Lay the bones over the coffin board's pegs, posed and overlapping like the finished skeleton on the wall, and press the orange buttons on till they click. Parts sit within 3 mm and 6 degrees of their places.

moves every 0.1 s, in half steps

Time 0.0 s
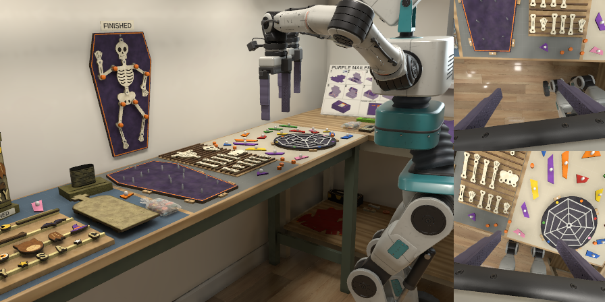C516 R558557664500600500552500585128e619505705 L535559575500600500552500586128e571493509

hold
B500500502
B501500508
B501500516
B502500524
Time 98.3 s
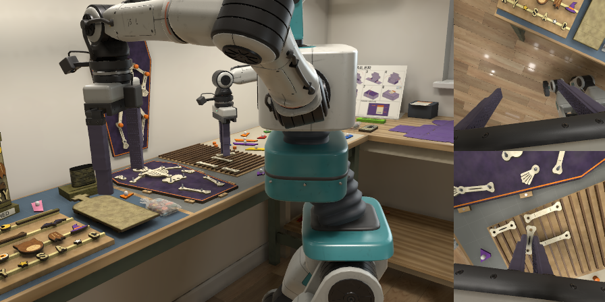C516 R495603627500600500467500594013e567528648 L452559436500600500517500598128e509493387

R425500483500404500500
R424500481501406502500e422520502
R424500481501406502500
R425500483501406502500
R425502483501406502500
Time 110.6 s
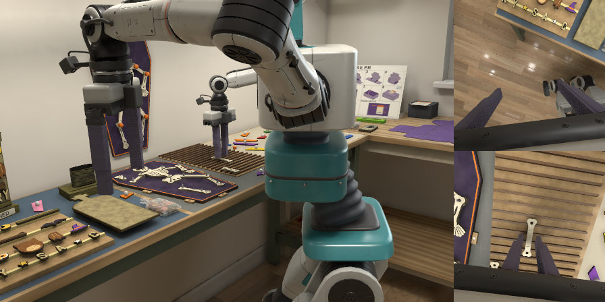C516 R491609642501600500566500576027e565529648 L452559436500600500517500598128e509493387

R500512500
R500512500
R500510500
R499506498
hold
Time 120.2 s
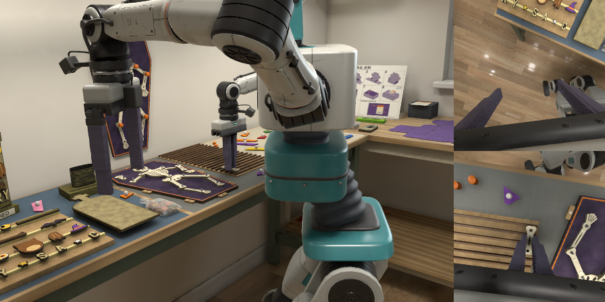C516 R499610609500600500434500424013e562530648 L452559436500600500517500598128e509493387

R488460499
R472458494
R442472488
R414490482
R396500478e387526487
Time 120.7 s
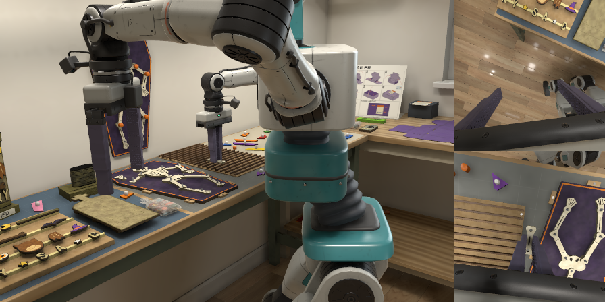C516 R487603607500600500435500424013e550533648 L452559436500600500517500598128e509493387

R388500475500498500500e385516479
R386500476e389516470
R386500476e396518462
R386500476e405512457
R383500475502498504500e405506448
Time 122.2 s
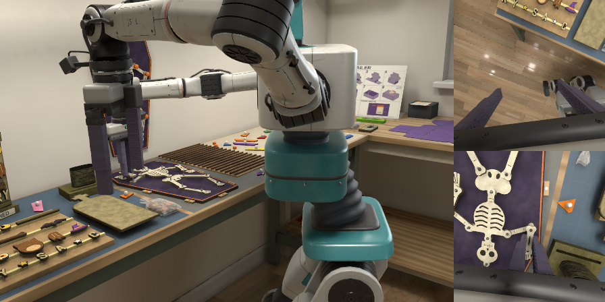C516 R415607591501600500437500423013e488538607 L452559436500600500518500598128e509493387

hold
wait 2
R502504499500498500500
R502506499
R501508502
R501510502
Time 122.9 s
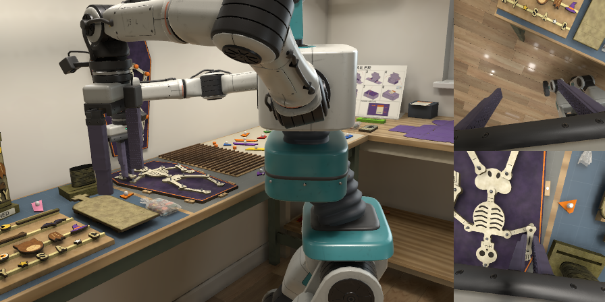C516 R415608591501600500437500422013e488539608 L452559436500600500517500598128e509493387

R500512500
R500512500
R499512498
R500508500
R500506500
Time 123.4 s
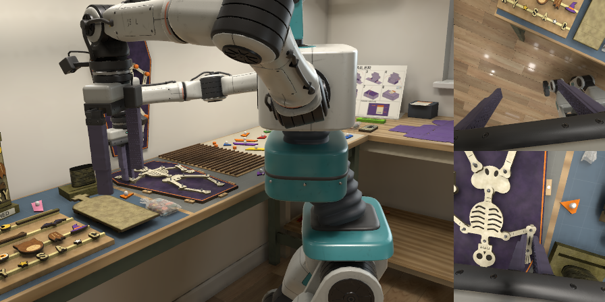C516 R415611591501600500437501422013e488540607 L452559436500600500517500598128e509493387

hold
hold
R500502500500500500510
R500502500500500500508
hold
hold
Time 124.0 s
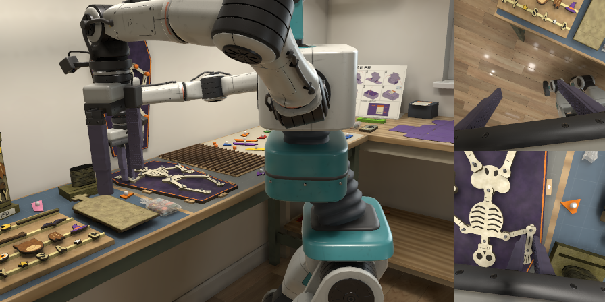C516 R415611591500600500437500422023e488540607 L452559436500600500517500598128e509493387

hold
hold
R500492500
R500480500
R504460507
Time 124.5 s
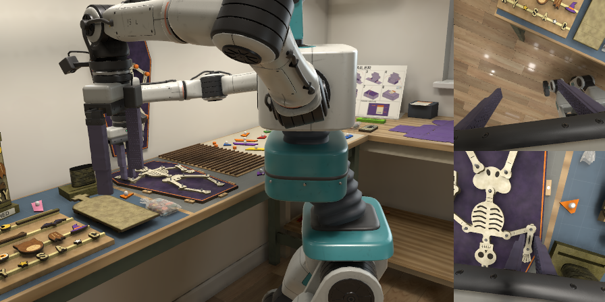C516 R415608591500600500437500422021e488540608 L452559436500600500517500598128e509493387

R512440519501504502500
R525438543501508502500
R543454568501512502500e545478569
R555474587502516504509e557486578
R560492597504518503500e570496576
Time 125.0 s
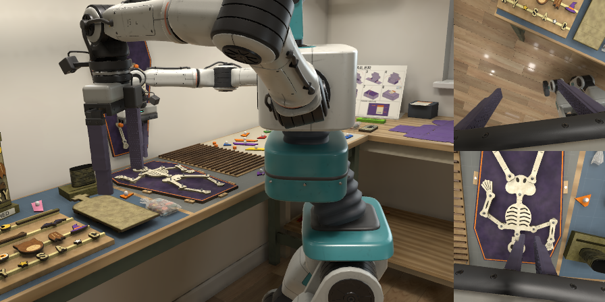C516 R425596608497600502429500429021e498534623 L452558436500600500517500598128e509493387

R562500601504518503500
R565502602504516503500
R565500602504516503500
R562500601504518503500
R562500601504518500500
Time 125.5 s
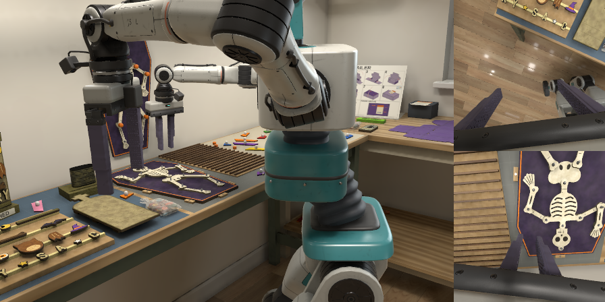C516 R443597636495600507419499442030e519534639 L452559436500600500517500598128e509493387

R562500601504518500500
R562500601504518503500
R564500600504518503500
R564500600505518502500e562486519
R562498601505518502500
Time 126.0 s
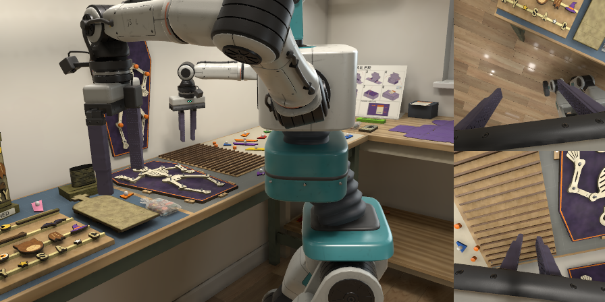C516 R458597661494599511411500455030e537532646 L452559436500600500517500598128e509493387

R562500601505518502500
R563504603505518502500
R565512602507516501500
R564526600507516501500
R556538590505516502500
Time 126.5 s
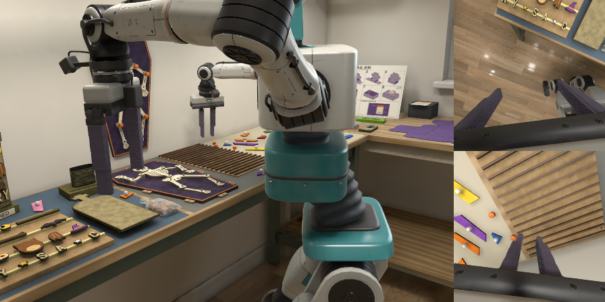C516 R478601691495598517404500472030e549532648 L452559436500600500517500598128e509493387

R548544574505514502500
R534538552504510500500
R517526527
R503514510
hold
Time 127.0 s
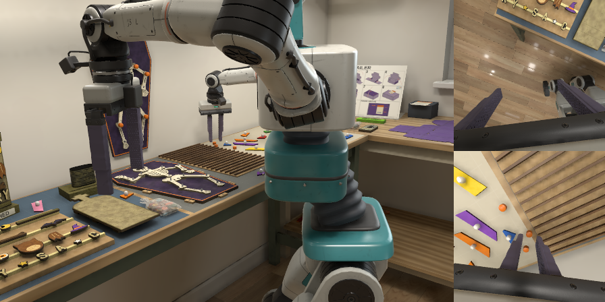C516 R484608701496598519403500477030e550533648 L452559436500600500517500598128e509493387

hold
hold
R502506499
R502514499
R503520501
R500520500
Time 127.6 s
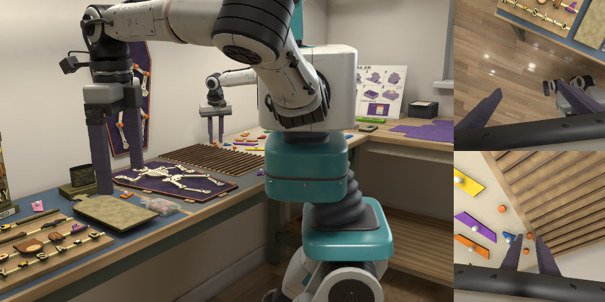C516 R484610701496598519403500477030e550534648 L452559436500600500517500598128e509493387

R500518500
R500514500
R500516500500500500500
R500516500499500498470
hold
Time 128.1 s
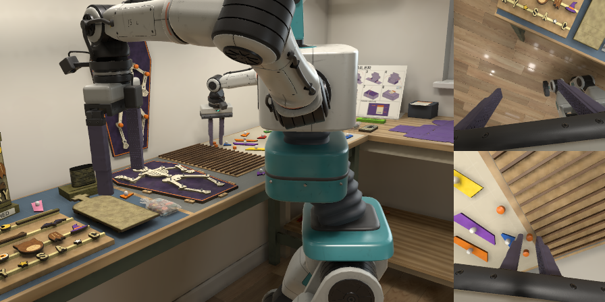C516 R484612700495598520403499478029e550534648 L452559436500600500518500598128e509493387

hold
hold
R508516503
hold
hold
hold
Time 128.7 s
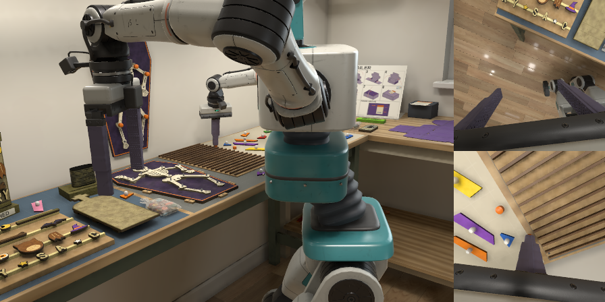C516 R483612700495598519403499478000e550534648 L452559436500600500517500598128e509493387

R505502502
R505488502499502498500
R504472503499508498500
R500464500497516499500
R499478498491542500500
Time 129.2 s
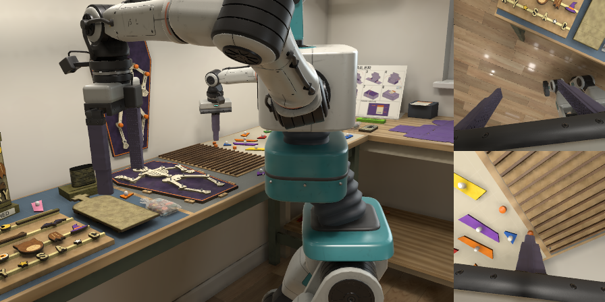C516 R484606700498598518401500488000e549533648 L452558436500600500517500598128e509493388

R502494499487568500530e459496495
R501502497483586502500
R499502498484596504500
R498508496485588506500
R497514499490572507500
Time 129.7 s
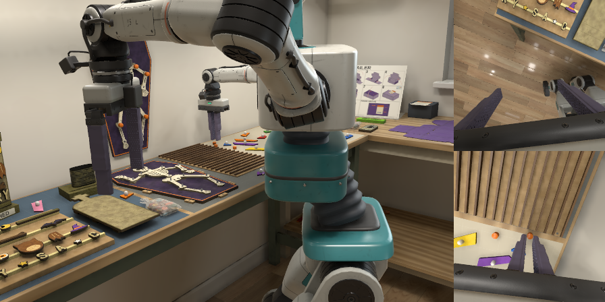C516 R484607700502600502422500562025e537534646 L452559436500600500517500598128e510493387

R500512500494544505500
R500508500497520504500
hold
hold
hold
R501506502
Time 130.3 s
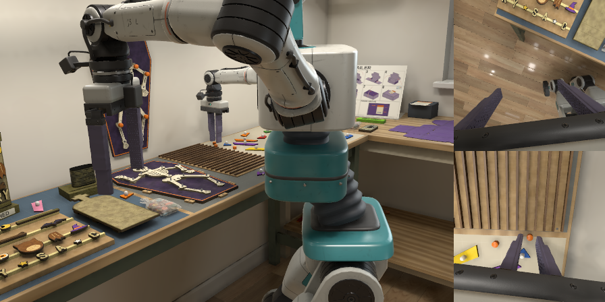C516 R484609700500600500432500573030e536535646 L452559436500600500517500598128e509493387

R501514502
R499518503
R499518503
R500516500
R500512500
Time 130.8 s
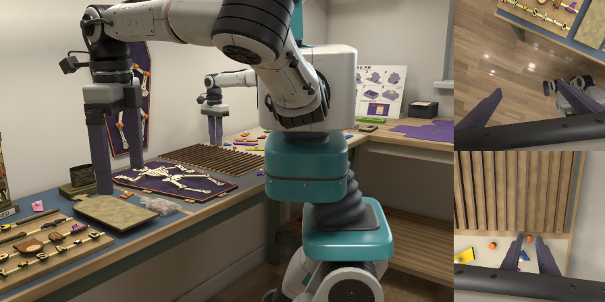C516 R484613700500600500432500573030e535537645 L452559436500600500517500598128e509493387

R500508500
R500504500
hold
R500500500500500500470
hold
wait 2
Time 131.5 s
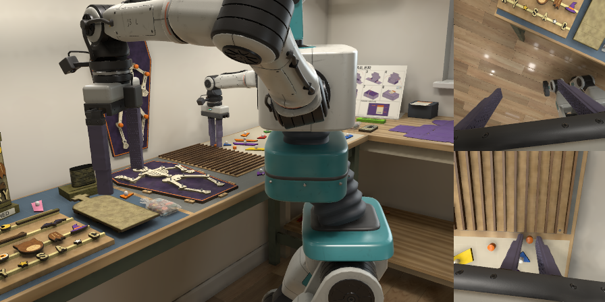C516 R484614700500600500432500573019e535537645 L452559436500600500517500598128e509493387

hold
hold
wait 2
R500488500
R499472498
R498450496
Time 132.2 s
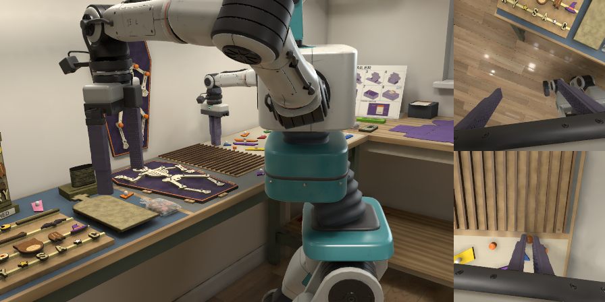C516 R484611700499600500432499573015e536536646 L452559436500600500517500598128e509493387

R493434488
R481436465
R469452442
R455474419
R448492405
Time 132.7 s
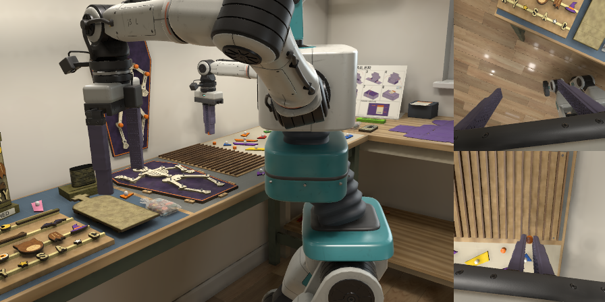C516 R479598691499600501432499573015e541532647 L452559436500600500517500598128e509493387

R445500400e493498499
R445500400497500499500e480494497
R444500398e472498494
R444502398e469504492
R444502398e460506489
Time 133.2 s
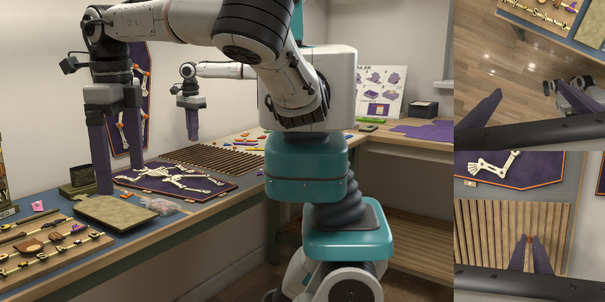C516 R462597661500600500432500573015e536532646 L452559436500600500517500598128e509493387

R443500401e456510485
R443502401e450510481
R445508400e445510477
R446516402e443512473
R448526405e444510471
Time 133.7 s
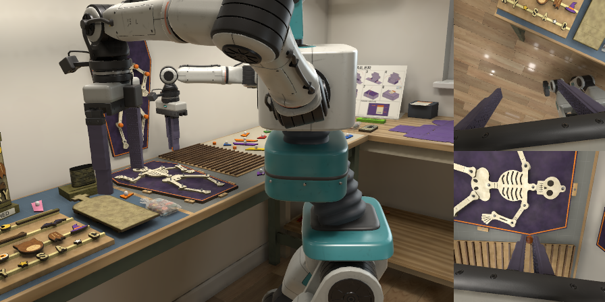C516 R448598636500600500432500573015e521535640 L452558436500600500518500598128e509493387

R455532419e448512471
R465530437e462516475
R479524464
R493516486
R498508496
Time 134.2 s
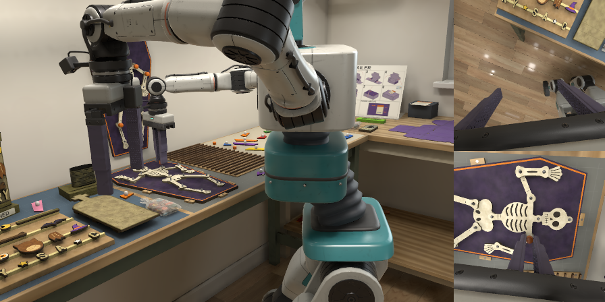C516 R439606619500600500432500573015e512538635 L452559436500600500517500598128e509493387

R500502500
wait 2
R500500500
R500502500
R500506500
R500510500
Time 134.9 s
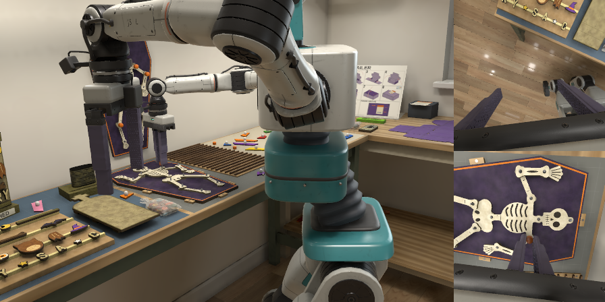C516 R439607619500600500432500573015e512538635 L452559436500600500517500598128e509493387

R500512500
R500510500
R500508500
hold
hold
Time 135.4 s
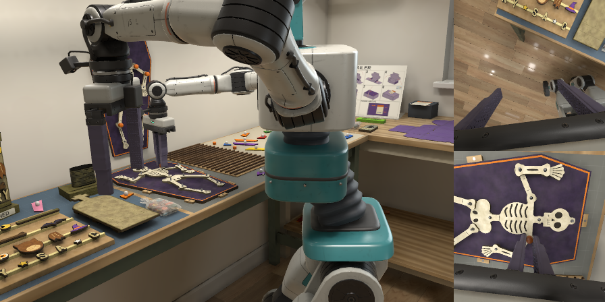C516 R439609619500600500432500573015e512539635 L452559436500600500517500598128e509493387

R500502500500500500510
R500502500500500500506
hold
hold
hold
hold
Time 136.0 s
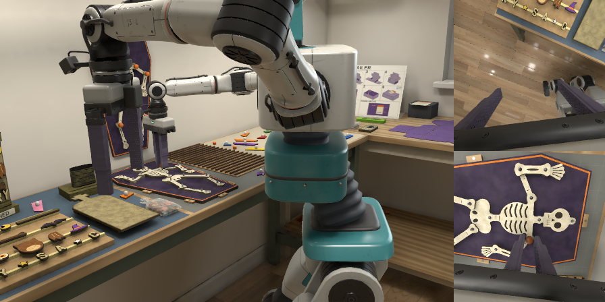C516 R439609619500600500432500573021e512539635 L452559436500600500517500598128e509493387

R500494500
R500484500
R499482498
R499488498
R497494499
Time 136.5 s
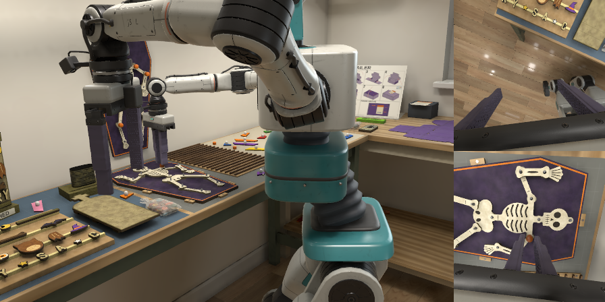C516 R439606619500600500432500573021e512538635 L452559436500600500517500598128e509493387

R497496499
hold
hold
R500500500500500500479
hold
hold
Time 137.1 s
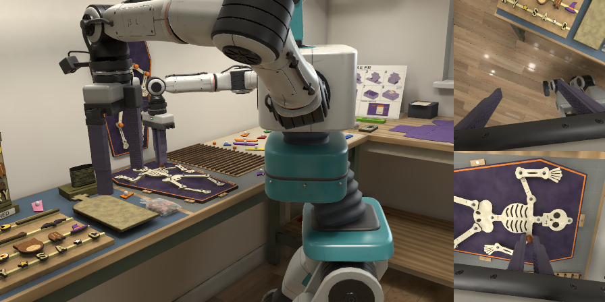C516 R438606619500600500432500573004e512538635 L452559436500600500517500598128e509493387

hold
hold
hold
R500504500
R500508500
R500510500
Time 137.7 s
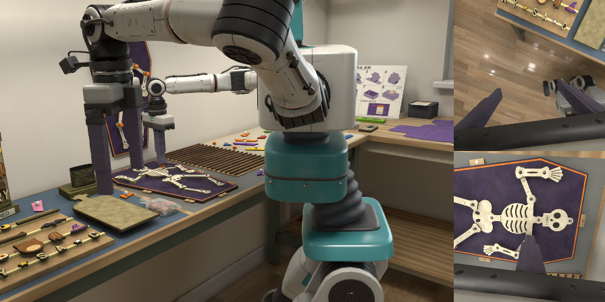C516 R438607619500600500432500573000e512538635 L452559436500600500517500598128e509493387

hold
hold
hold
R500516500
R500526500
R503534501
